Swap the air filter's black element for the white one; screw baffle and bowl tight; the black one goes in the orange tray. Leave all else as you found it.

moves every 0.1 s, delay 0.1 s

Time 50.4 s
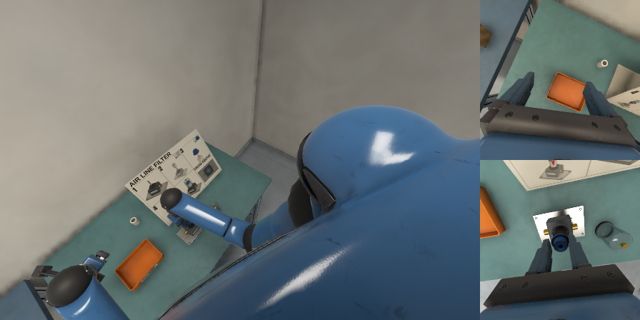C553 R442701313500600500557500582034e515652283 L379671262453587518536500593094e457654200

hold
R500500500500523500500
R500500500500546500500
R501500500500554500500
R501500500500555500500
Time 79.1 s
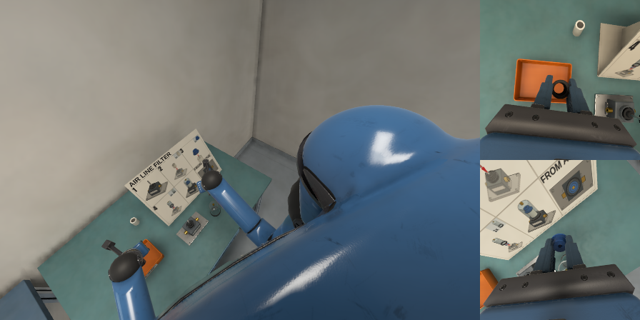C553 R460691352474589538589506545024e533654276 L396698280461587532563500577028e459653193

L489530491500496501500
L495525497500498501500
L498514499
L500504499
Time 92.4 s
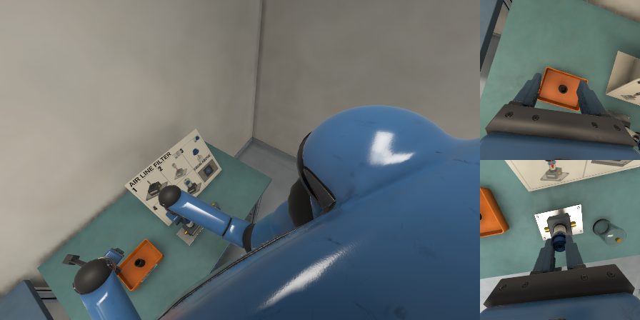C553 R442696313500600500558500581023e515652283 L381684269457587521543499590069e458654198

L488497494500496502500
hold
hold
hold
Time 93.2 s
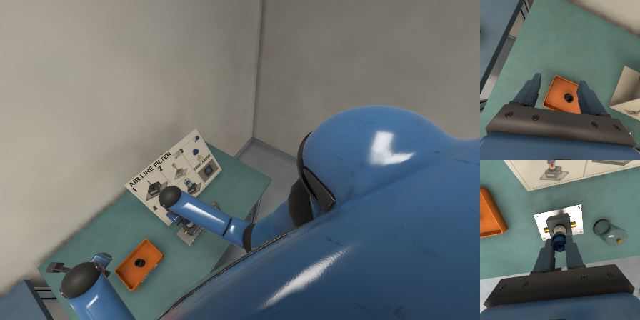C553 R442697313500600500558500581023e515652283 L375683266453586518536500593069e457654200

R501506499
R501506499
hold
L500500499
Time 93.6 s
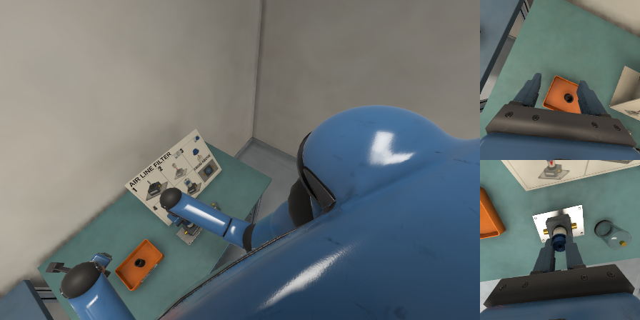C553 R442700313500600500558500581023e515652283 L375683266453586518536500593069e457654200

hold
hold
R500502500500523500500
R500502499500546500500
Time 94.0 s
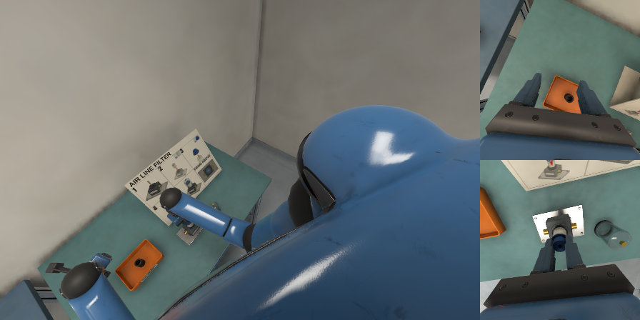C553 R442700313500600500558500581023e515652283 L375683265453586518536500593069e457654200

R500502499500554500500
R500502499500555500500
R500502499500555500500
R500502499500555500500
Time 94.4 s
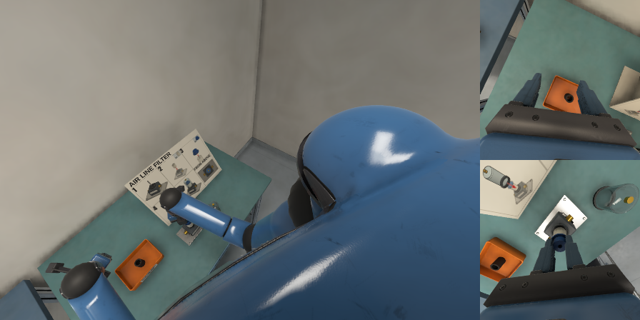C553 R442700313500600500598500519023e515652283 L375683265453586518536500593069e457654200

R499502499500555500500
R499502499500555500500
R499502500500555501500
R499502500500555501500
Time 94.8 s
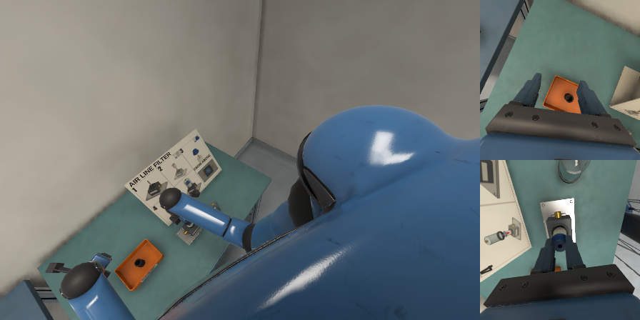C553 R442700313501600500580500440023e514652283 L375683265453586518536500593069e456654200

R499502500500555500500
R499502500500555500500
R499502500500555500500
R499502501500555500500
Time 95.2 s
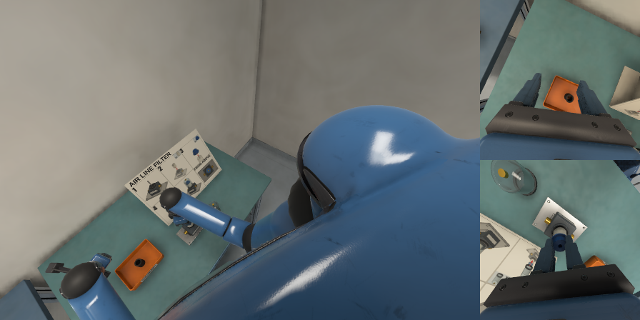C553 R442700313500600500510500401023e515652283 L375683265453586518536500593069e456654200

R499502501500555500500
R499502501500555500500
R499502501500556500500
R499502501501556500500
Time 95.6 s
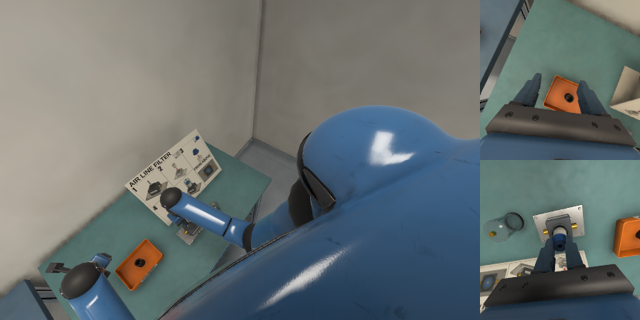C553 R442700314500600500433500425023e515652283 L375683266453586518536500593069e456654200

R499502501501555500500
R500502501500555500500
R500502501500555500500
R500502501500555500500
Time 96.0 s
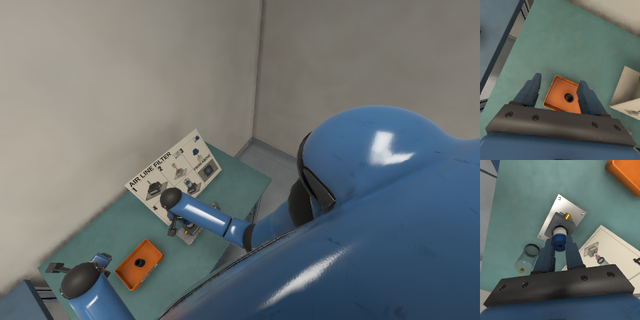C553 R442700314500600500400500499023e515652283 L375683266453586518536500593069e456654200

R500502501500555500500
R500502501500555500500
R500502501500555500500
R500502501500556500500
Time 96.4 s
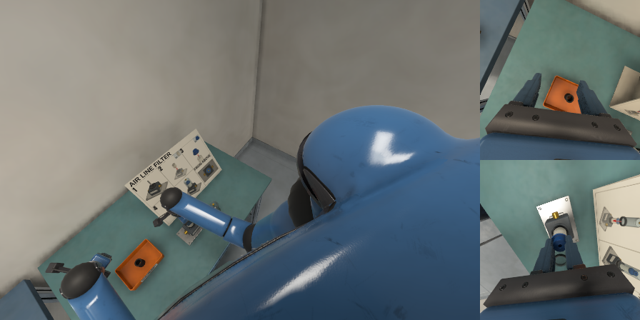C553 R442700314500600500432500573023e515652283 L375683266453586518536500593069e457654200

R500502500500556500500
R500502500500551500511
R500502500500532500500
R500502500500512500500
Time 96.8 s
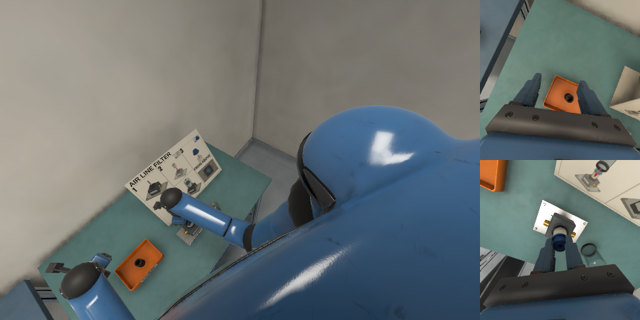C553 R442700313500600500507500600023e515652283 L375683265453586518536500593069e457654200

hold
R500501500500501500500
hold
hold
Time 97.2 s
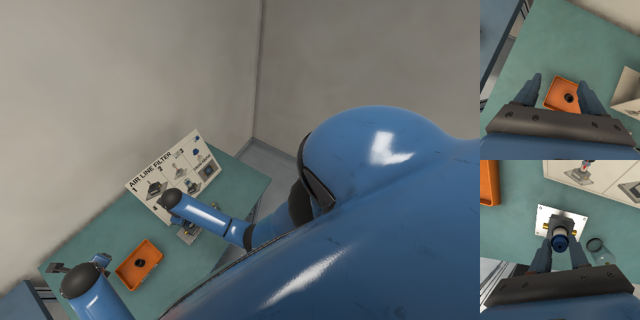C553 R442701313500600500518500598034e515652283 L375683265453586518536500593069e457654200

hold
hold
R500499500500477500500
R500499500500454500500
R500500500500446500500
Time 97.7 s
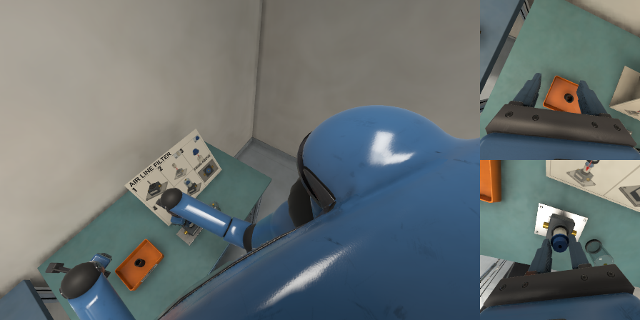C553 R442701313500600500504500600034e515652283 L375683265453586518536500593069e457654200

R500500500500445500500
R500500500500446500500
R500499500500446500500
R500499500500446500500
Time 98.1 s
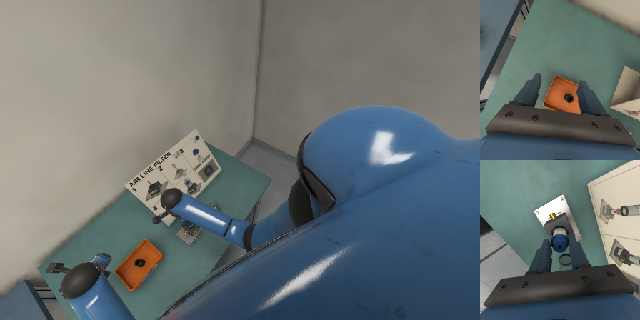C553 R442701313500600500429500570034e515652283 L375683265453586518536500593069e457654200

R500499500500446500500
R500500500500445500500
R500500500500445500500
R500500500500446499500
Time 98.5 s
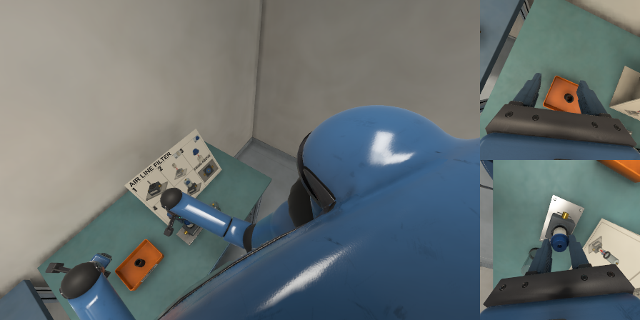C553 R442701313500600500400500494034e515652283 L375683265453586518536500593069e457654200

R500499500500446499500
R500499500500446500500
R500500500500446500500
R501500500500446500500
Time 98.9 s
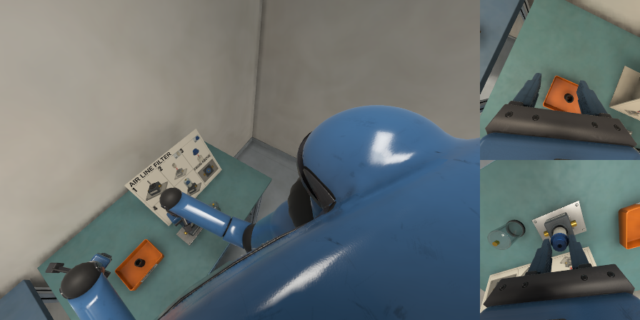C553 R442700313500600500437500423034e515652283 L375683265453586518536500593069e457654200

R501499500500446500500
R500499500500445500500
R500500500500445500500
R500500500500446500500
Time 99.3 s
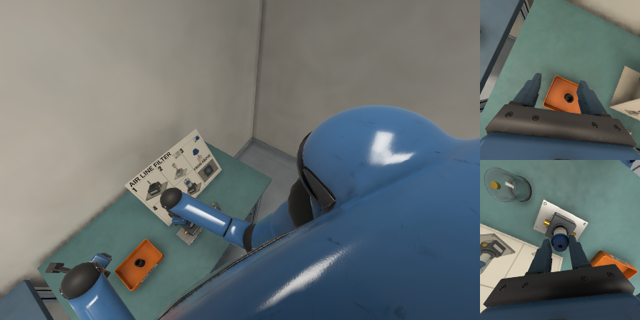C553 R442700313500600500515500401034e515652283 L375683265453586518536500593069e457654200

R500500500500446500500
R500499500500446500500
R500499500500446500500
R500499500500445500500
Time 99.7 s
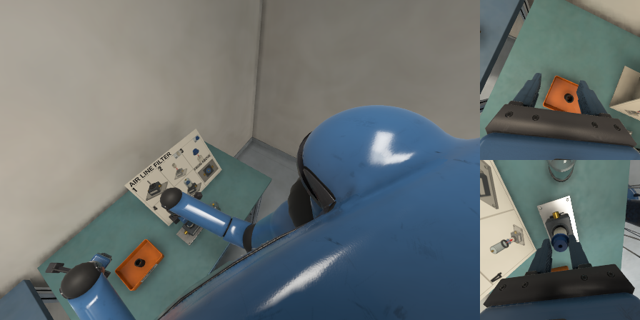C553 R442700313500600500583500444034e515652283 L375683265453586518536500593069e457654200

R500500500500449500466
R500500500500470500500
R500500500500495500500
R500500500500523500500
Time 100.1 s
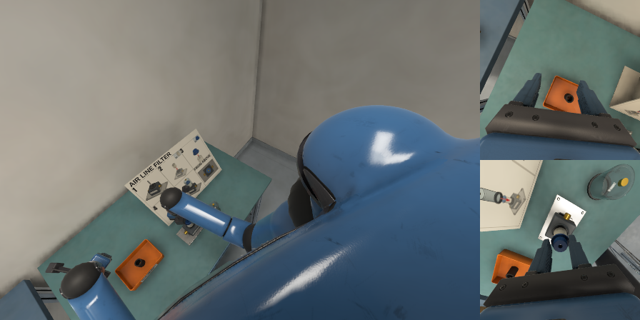C553 R442700313500600500600500509030e515652283 L375683265453586518536500593069e457654200

R500500499500544500500
R499500499500553500500
R499500500500554500500
R499500500500554500500
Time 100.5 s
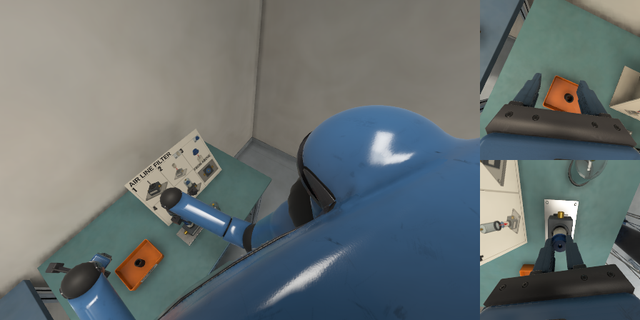C553 R442700313500600500590500455024e515652283 L375683265453586518536500593069e457654200

R499500500500554500500
R499500500500554500500
R499500500500554500500
R499500500500554500500
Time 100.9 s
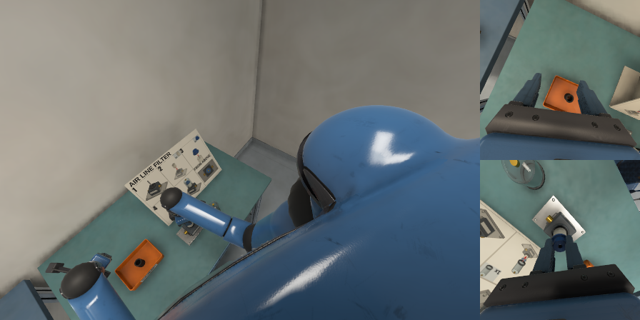C553 R442700313500600500528500404024e515652283 L375683265453586518536500593069e456654200

R499500500500554500500
R499500500500555500500
R499500501500555500500
R499500501500554500500
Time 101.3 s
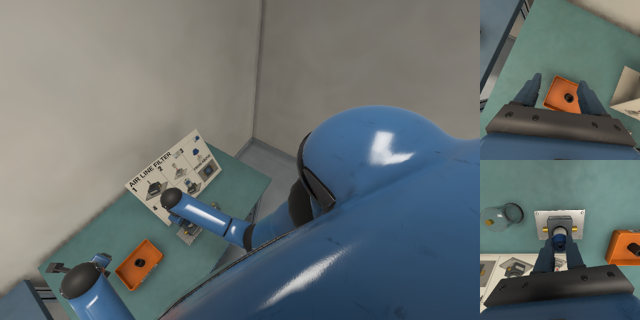C553 R442700313500600500448500415024e515652283 L375683265453586518536500593069e457654200

R499500501500554500500
R499500501500554500500
R499500501500554500500
R499500501500554500500
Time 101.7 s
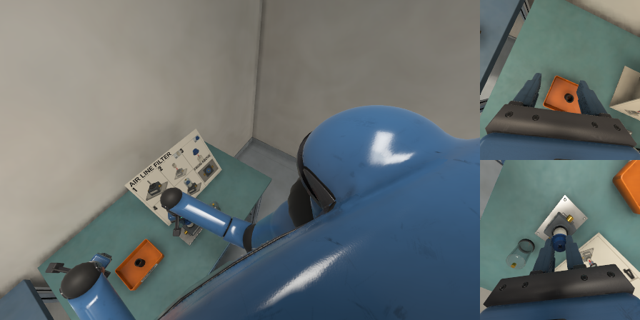C553 R442700313500600500402500480024e515652283 L375683266453586518536500593069e457654200

R499500501500554500500
R500500501500555500500
R500500501500555500500
R500500501500554499500
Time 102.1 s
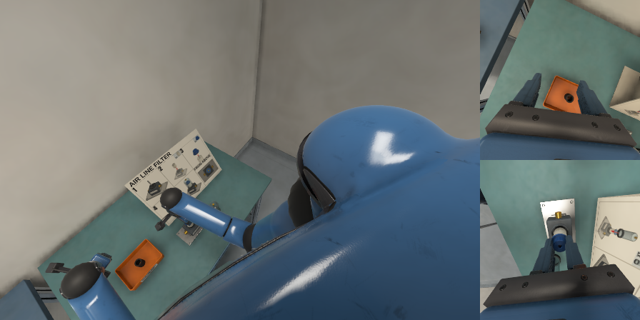C553 R442700313500600500419500559024e515652283 L375683265453586518536500593069e457654200

R500500501500554499500
R500500501500554500500
R500500501500550500510
R500500500500532500500
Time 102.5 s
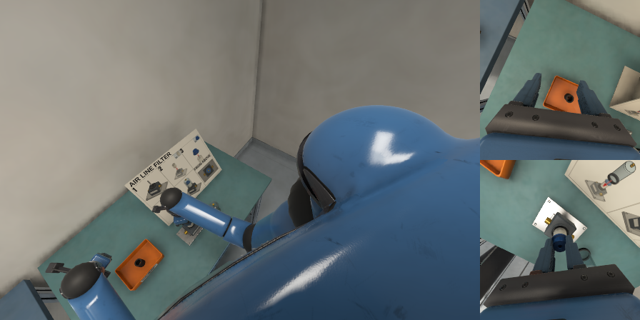C553 R442700313500600500489500599024e515652283 L375683265453586518536500593069e457654200

R500500500500512500500
hold
hold
hold
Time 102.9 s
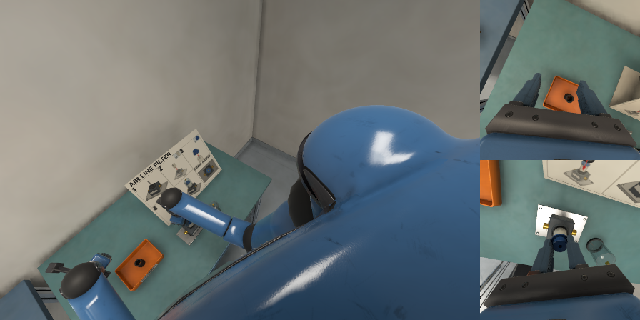C553 R442700313500600500518500598034e515652283 L375683265453586518536500593069e457654200

hold
hold
R501499500500477500500
R501499500500454500500
R500500500500446500500
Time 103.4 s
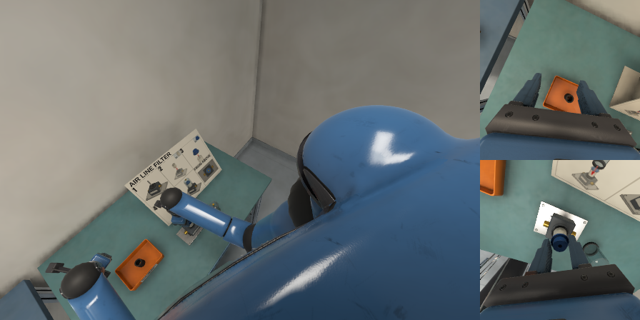C553 R442700313500600500493500600034e515652283 L375683265453586518536500593069e457654200

R500500500500445500500
R500500500500445500500
R500500500500446500500
R500500500500446500500
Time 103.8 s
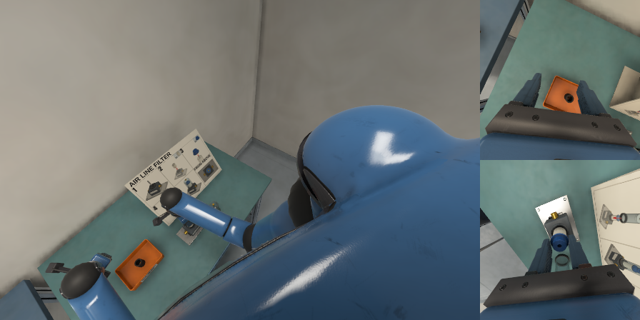C553 R442700313500600500422500562034e515652283 L375683265453586518536500593069e457654200

R500499500500445500500
R500499500500445500500
R500500500500446500500
R500500500500446500500
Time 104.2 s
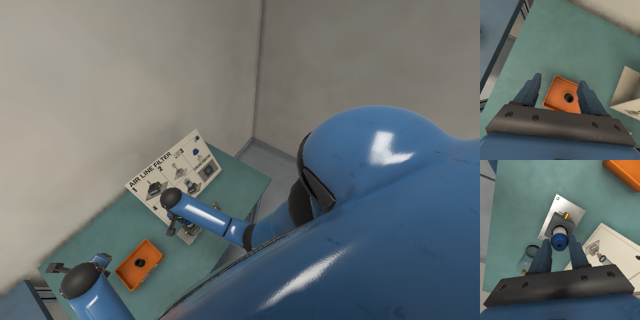C553 R442700313500600500401500484034e515652283 L375683265453586518536500593069e457654200

R500500500500445500500
R500500500500445500500
R500500500500446500500
R500500500500446500500
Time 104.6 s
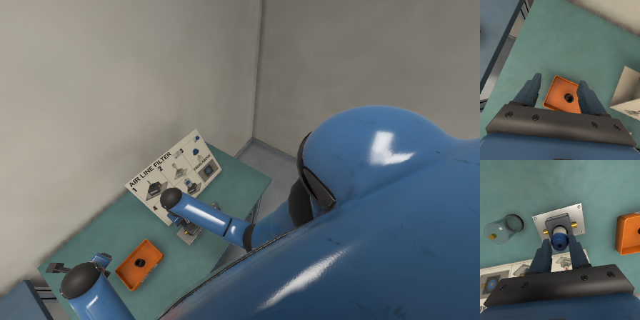C553 R442700313500600500455500411034e515652283 L375683265453586518536500593069e457654200

R501499500500445500500
R501499499500445500500
R500500499500446500500
R500500500500446500500
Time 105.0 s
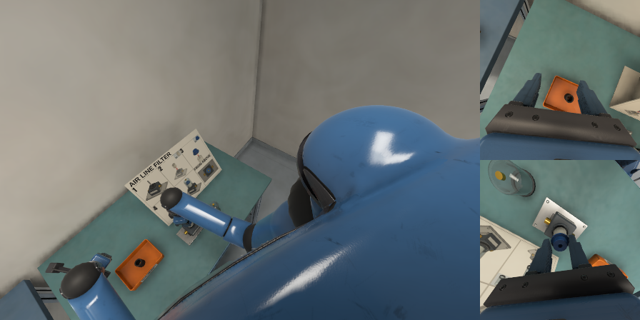C553 R442700313500600500526500404034e515652283 L375683265453586518536500593069e457654200

R500500500500445500500
R500500500500446500500
R500500500500446500500
R500499500500445500500
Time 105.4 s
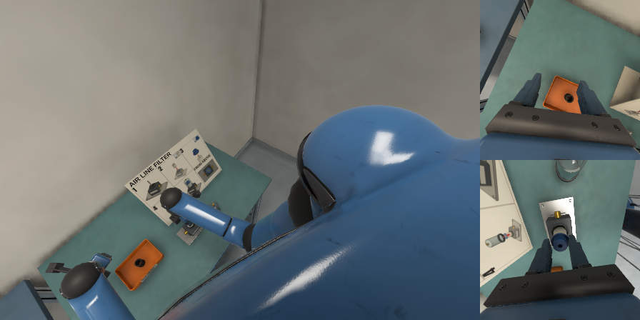C553 R442700313500600500589500454034e515652283 L375683265453586518536500593069e457654200

R500499500500445500500
R500500500500446500500
R500500500500450500466
R500500500500469501500
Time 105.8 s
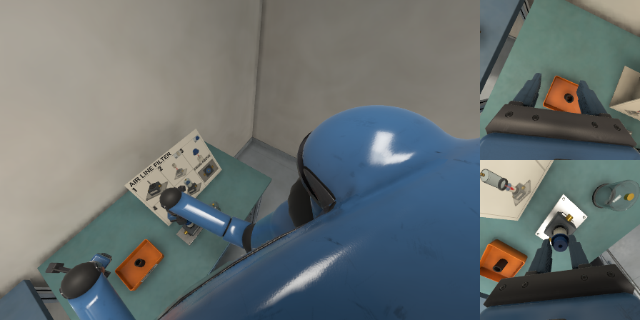C553 R442700313501600500594499535034e515652283 L375683265453586518536500593069e457654200

R500500500500494501500
R501500500500523500500
R500500500500544500500
R500500500500553500500
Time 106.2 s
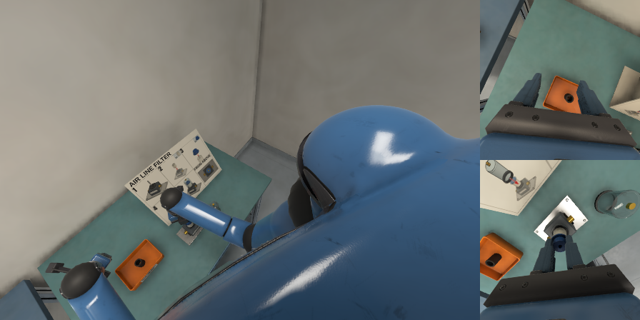C553 R442700313500600500598500518023e515652283 L375683265453586518536500593069e457654200

R500500500500554500500
R500500500500554500500
R499500500500554500500
R499500500500554500500
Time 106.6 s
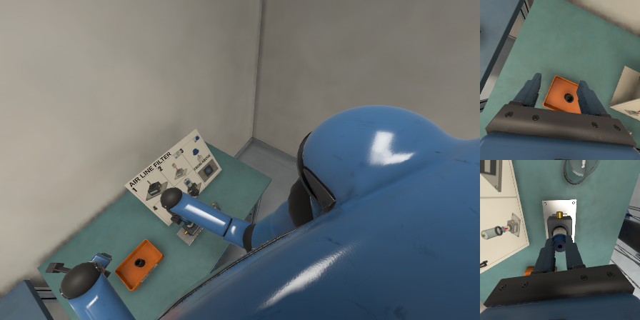C553 R442700314500600500586500448023e515652283 L375683265453586518536500593069e457654200

R499500500500554500500
R499500500500554500500
R499500500500554500500
R499500500500554500500
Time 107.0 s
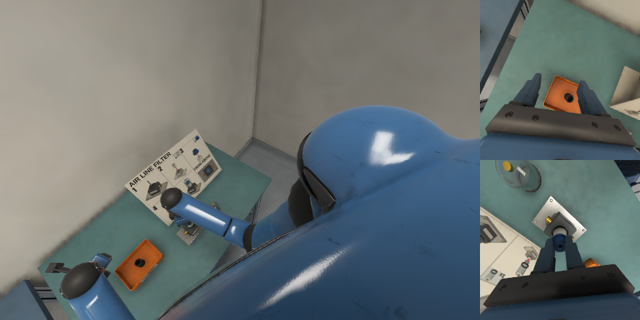C553 R442700313500600500510500400023e515652283 L375683265453586518536500593069e457654200

R499500500500554500500
R499500500500554500500
R499500501500554500500
R499500501500555500500
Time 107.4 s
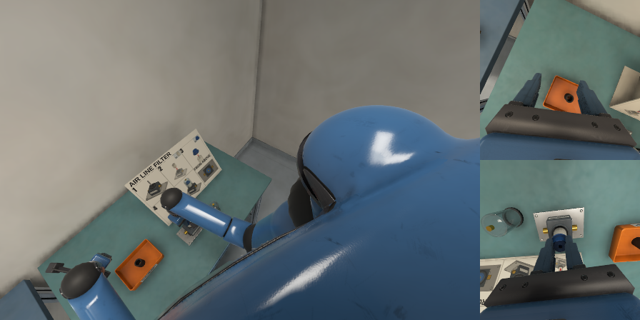C553 R442701313500600500433500426023e515652283 L375683265453586518536500593069e457654200

R499500501500555500500
R499500501500554500500
R499500501500554500500
R499500501500554500500
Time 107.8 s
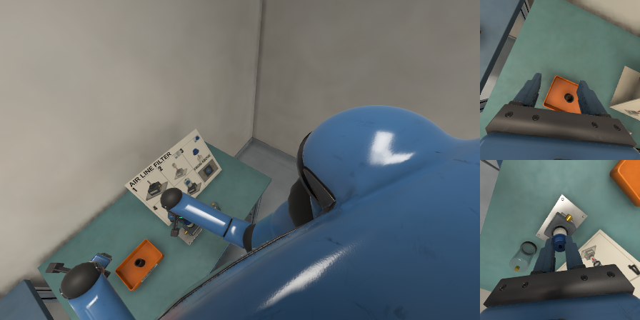C553 R442701313500600500401500489023e515652283 L375683266453586518536500593069e457654200

R499500501500554500500
R500500501500554499500
R500500501500554499500
R500500501500554500500
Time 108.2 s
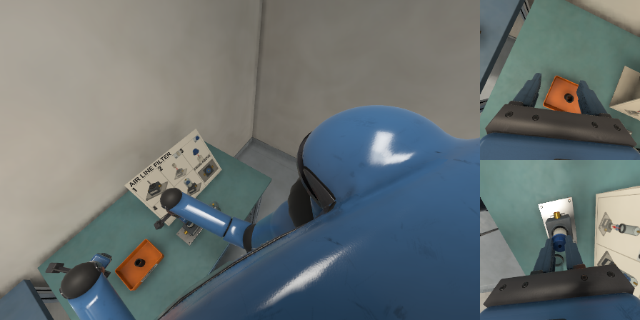C553 R442701313500600500425500566023e515652283 L375683266453586518536500593069e457654200

R500500501500554500500
R500500501500554500500
R500500501500551500511
R500500500500532500500
